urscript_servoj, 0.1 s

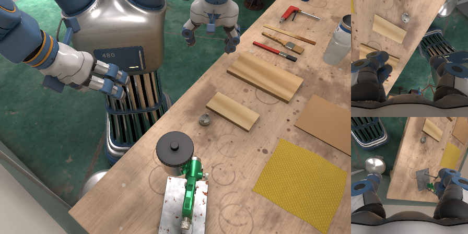R joints -9 55 11 47 1 86 -47, 578 5 294, -17 45 -88, 46 82 34, 102, tips 0 -63 116, 15 62 118, -15 62 118. L joints 5 15 0 104 -23 62 81, 435 275 261, 0 0 -100, -25 -97 0, 72, tips 0 48 116, 15 -46 117, -15 -46 117. Torso joints 253. Camera 946 128 687, -56 6 -83, 12 99 -1
servoj([-0.1592, 0.9525, 0.1893, 0.8198, 0.0099, 1.5056, -0.8202]) # right
rq_move(28) # right
set_thumb([0.000, -0.063, 0.116]) # right
set_index([0.015, 0.062, 0.118]) # right
set_middle([-0.015, 0.062, 0.118]) # right
servoj([0.0789, 0.2586, -0.0069, 1.8129, -0.3982, 1.0778, 1.4221]) # left
rq_move(95) # left
set_thumb([0.000, 0.048, 0.116]) # left
set_index([0.015, -0.046, 0.117]) # left
set_middle([-0.015, -0.046, 0.117]) # left
set_torso([0.253])

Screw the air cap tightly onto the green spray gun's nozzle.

servoj([-0.0834, 1.0102, 0.2324, 0.7786, 0.1375, 1.4687, -0.7382]) # right
rq_move(56) # right
set_thumb([0.000, -0.060, 0.116]) # right
set_index([0.015, 0.060, 0.118]) # right
set_middle([-0.015, 0.060, 0.118]) # right
servoj([0.1000, 0.3398, -0.0055, 1.7846, -0.4110, 1.0231, 1.3410]) # left
rq_move(105) # left
set_thumb([0.000, 0.046, 0.116]) # left
set_index([0.015, -0.044, 0.117]) # left
set_middle([-0.015, -0.044, 0.117]) # left
